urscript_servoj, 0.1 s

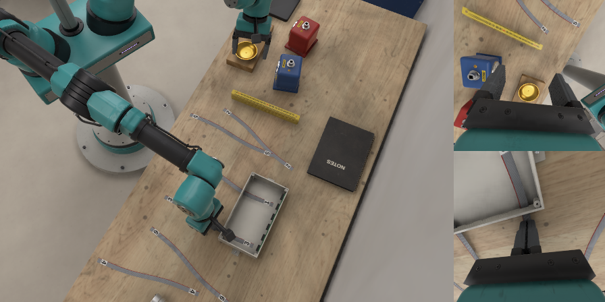R joints -15 77 34 -21 62 4, 885 -56 17, 22 7 -97, 30 -95 0, 1. L joints 4 19 106 -2 41 -56, 580 338 172, 24 -30 -92, -77 -64 1, 80. Camera 1109 -176 1144, -30 24 -92, 63 78 0
servoj([-0.2585, 1.3399, 0.5858, -0.3624, 1.0905, 0.0615]) # right
rq_move(251) # right
servoj([0.0683, 0.3377, 1.8502, -0.0296, 0.7093, -0.9703]) # left
rq_move(38) # left

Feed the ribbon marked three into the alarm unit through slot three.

servoj([-0.2589, 1.3394, 0.5846, -0.3620, 1.0923, 0.0610]) # right
rq_move(211) # right
servoj([0.0945, 0.3303, 1.8451, 0.0000, 0.7192, -1.0256]) # left
